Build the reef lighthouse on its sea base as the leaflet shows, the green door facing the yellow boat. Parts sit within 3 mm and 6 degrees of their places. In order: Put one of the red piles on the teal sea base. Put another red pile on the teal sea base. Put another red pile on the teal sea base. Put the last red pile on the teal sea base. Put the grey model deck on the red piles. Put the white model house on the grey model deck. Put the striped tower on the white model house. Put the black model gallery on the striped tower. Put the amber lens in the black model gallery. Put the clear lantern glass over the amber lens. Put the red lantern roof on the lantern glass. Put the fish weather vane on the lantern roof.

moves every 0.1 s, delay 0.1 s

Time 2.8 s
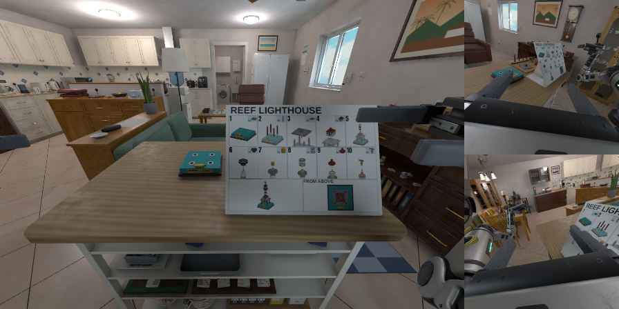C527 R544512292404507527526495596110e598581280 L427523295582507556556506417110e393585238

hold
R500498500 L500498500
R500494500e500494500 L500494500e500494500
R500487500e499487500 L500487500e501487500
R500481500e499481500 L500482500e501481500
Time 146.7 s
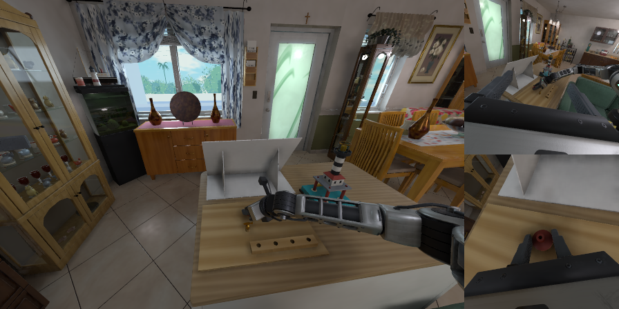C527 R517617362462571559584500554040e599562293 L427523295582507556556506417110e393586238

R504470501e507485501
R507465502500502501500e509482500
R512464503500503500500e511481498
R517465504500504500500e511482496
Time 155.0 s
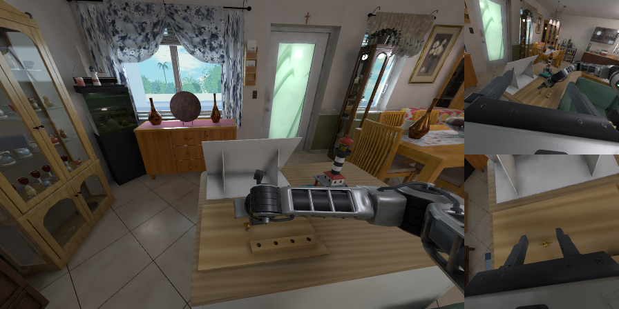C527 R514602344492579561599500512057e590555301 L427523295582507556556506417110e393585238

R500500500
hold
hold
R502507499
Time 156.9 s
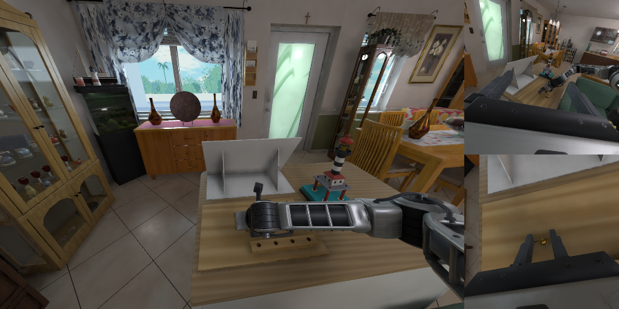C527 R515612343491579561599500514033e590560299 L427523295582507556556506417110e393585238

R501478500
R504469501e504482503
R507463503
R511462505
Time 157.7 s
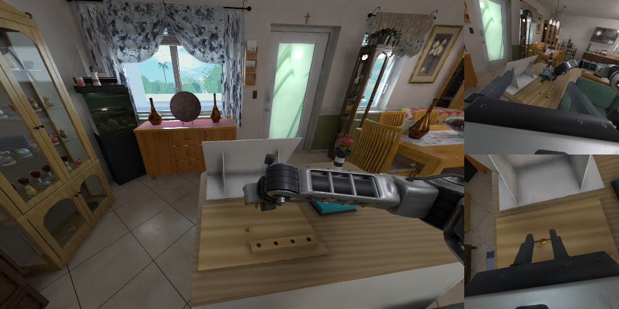C527 R523588347491579561599500514033e598548298 L427523295582507556556506417110e393585238

R540470517
R542471518
R542470518
R542470518
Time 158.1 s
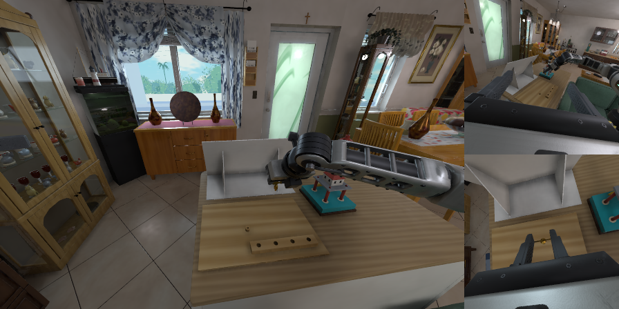C527 R539574354491579561599500514033e609541290 L427523295582507556556506417110e393585238

R542471518e516487483
R542471518
R542470518
R543470518
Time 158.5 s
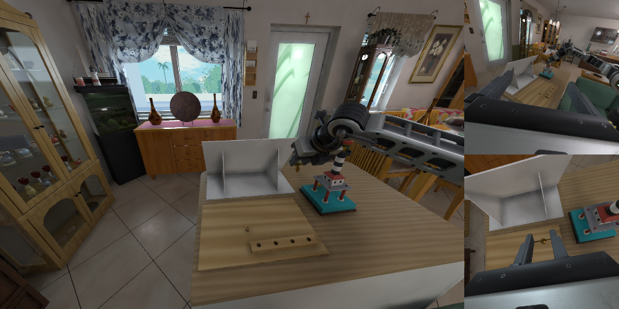C527 R558561361491579561599500514033e615536282 L427523295582507556556506417110e393585238

R542471517
R542471518
R542471518
R542471518
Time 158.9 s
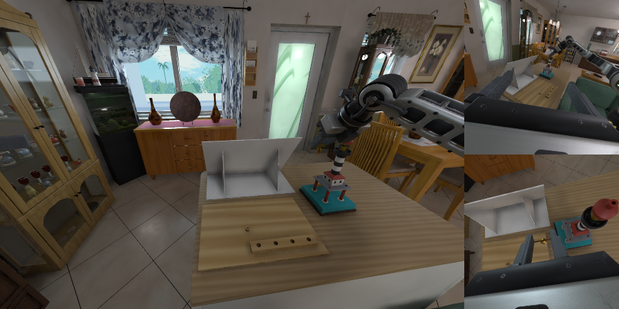C527 R574550368491579560599501514033e617534280 L427523295582507556556506417110e393585238

R541471517
R539473517
R536476516
R530485513501500499500
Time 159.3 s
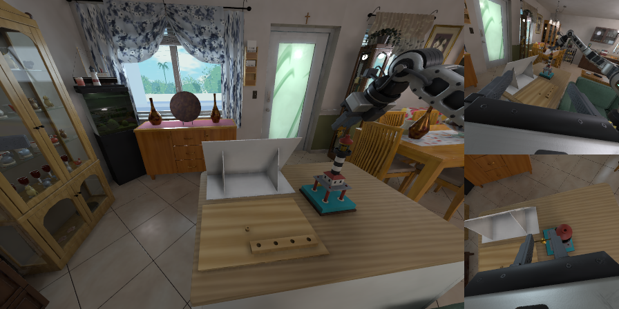C527 R594536376491579560599501515033e614530283 L427523295582507556556506417110e393585238

R524495510
R514504506
R505509502
R501507500
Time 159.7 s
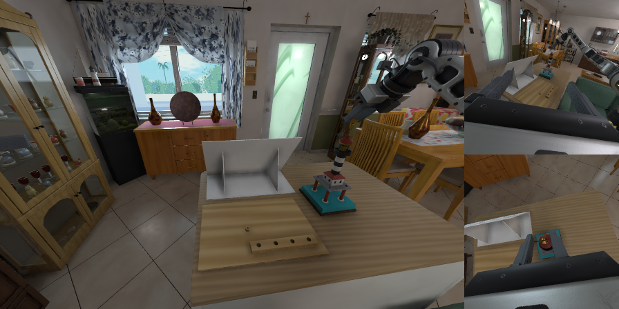C527 R604533381491579561599500515033e612528286 L427523295582507556556506417110e393585238

hold
hold
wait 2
R500503501
R499506502
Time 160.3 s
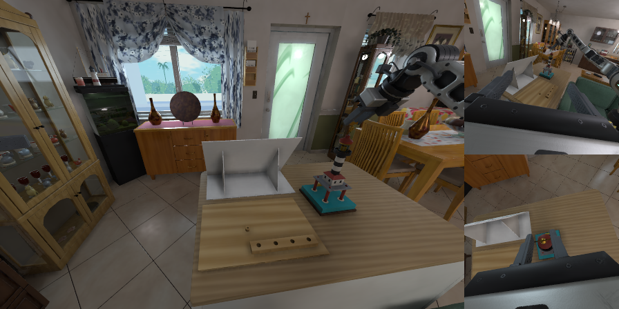C527 R605535381491579561599500515033e612528285 L427523295582507556556506417110e393585238

hold
R500501501
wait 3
R499500501
R499501501
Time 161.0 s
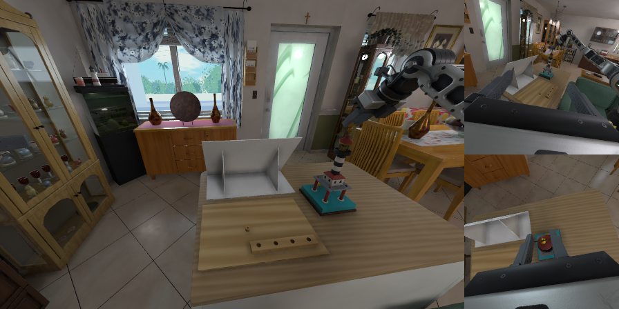C527 R605536381491579561599500515033e612529285 L427523295582507556556506417110e393585238

R499503501
R500505500
R500505500
R500505500
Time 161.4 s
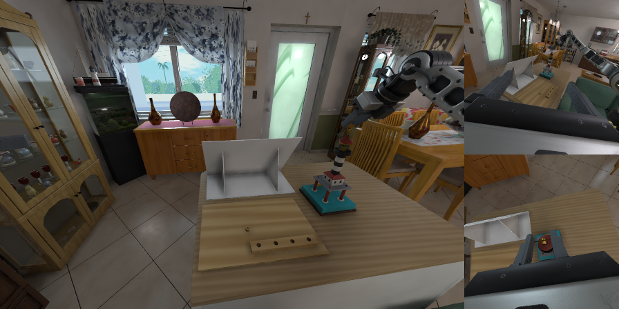C527 R604537382491579561599500515033e612529285 L427523295582507556556506417110e393585238

R500505500
R500505500
R500504500
R500504500
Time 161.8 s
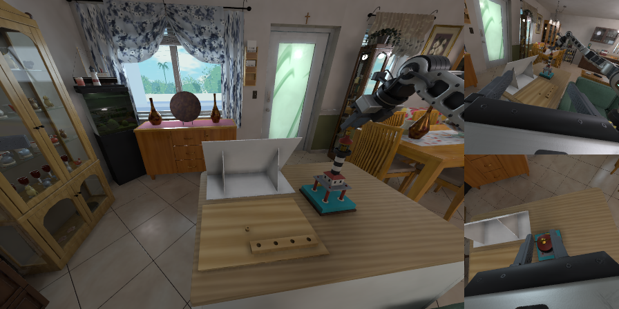C527 R604539382491579561599500515033e613530285 L427523295582507556556506417110e393585238

hold
hold
hold
R500501501499499500520
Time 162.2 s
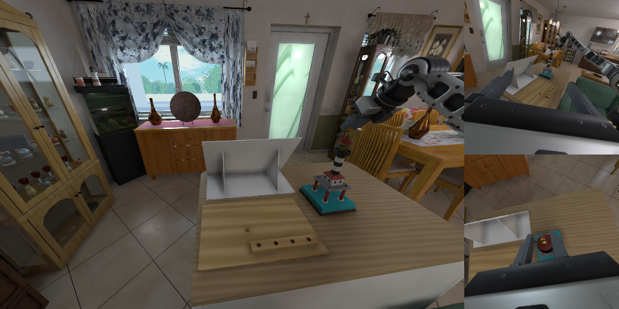C527 R604540382491578561599500515033e613531284 L427523295582507556556506417110e393585238

R500498501
R500490500
R501483499500500500540
R504479497500500500540
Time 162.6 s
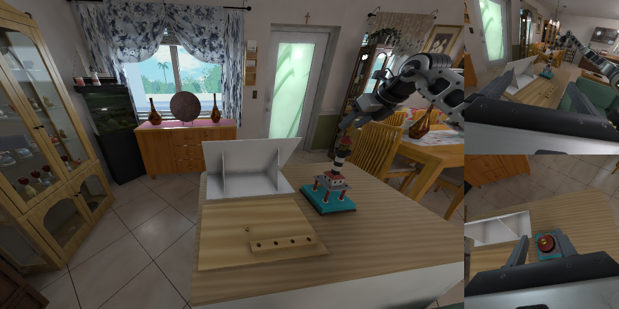C527 R604537382490579561599500515068e612530285 L427523295582507556556505417110e393585238

R509479495500501500527
R518485489
R527492483
R532497481
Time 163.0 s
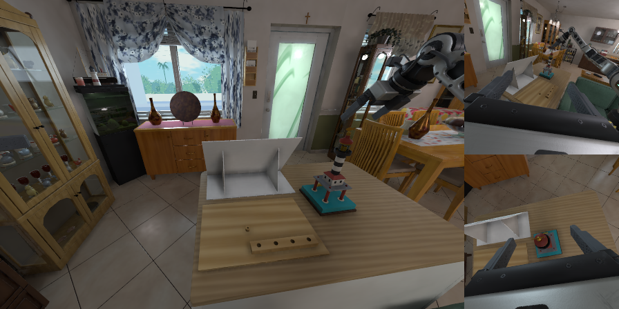C527 R610530378491579561599500515110e612527285 L427523295582507556556505417110e393585238

R532499481
R528500483
R523499486
R516499490
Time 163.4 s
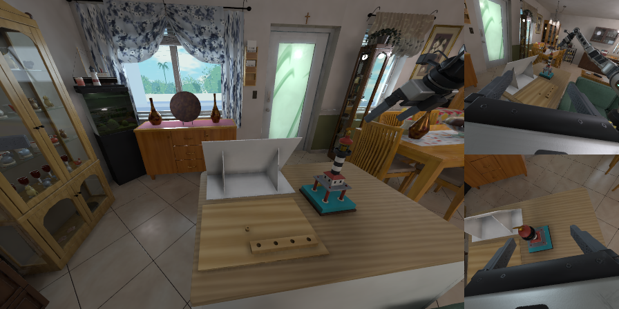C527 R622529371491579561599500515110e617527279 L427523295582507556556506417110e393585238

R510500494
hold
R501500499
hold
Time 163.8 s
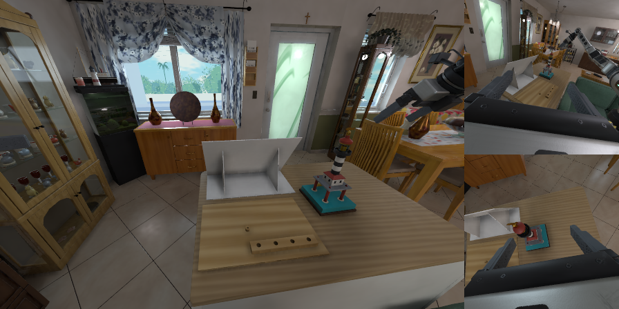C527 R626529368491579561599500515110e618527277 L427523295582507556556506417110e393585238

R500500500
hold
hold
hold
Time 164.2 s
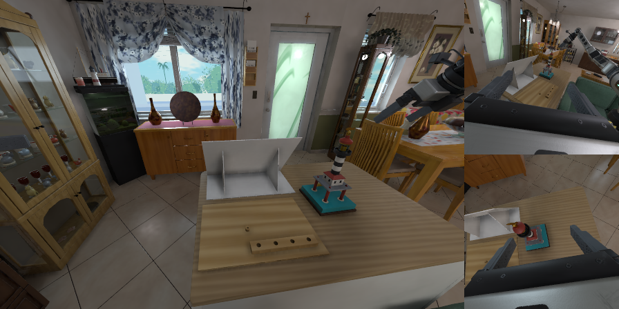C527 R626529368491579561599500515110e618527277 L427523295582507556556506417110e393585238

hold
hold
hold
hold
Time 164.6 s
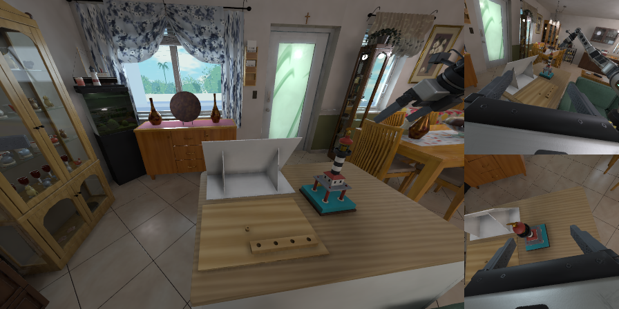C527 R626529368491579561599500515110e618527277 L427523295582507556556506417110e393585238

done
